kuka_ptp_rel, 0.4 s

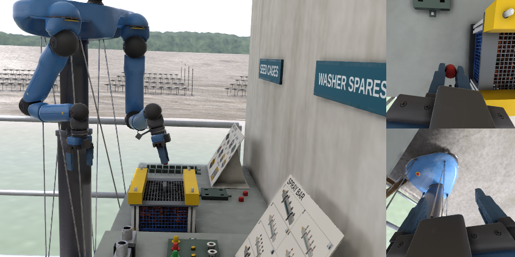R joints 0 -46 143 0 -97 0, 165 -216 995, 0 0 -100, 0 -100 0, 94. L joints -34 -4 116 -14 -104 55, 396 64 1001, 24 12 -96, 43 -90 -1, 23. Torso joints 831. Base. Camera 1471 -1359 1459, -54 82 -17, 83 55 4

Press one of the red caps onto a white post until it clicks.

L: PTP_REL {A1 -12.60, A2 8.92, A3 -5.55, A4 -1.89, A5 -6.13, A6 10.79}
L: GRIP(0.0)
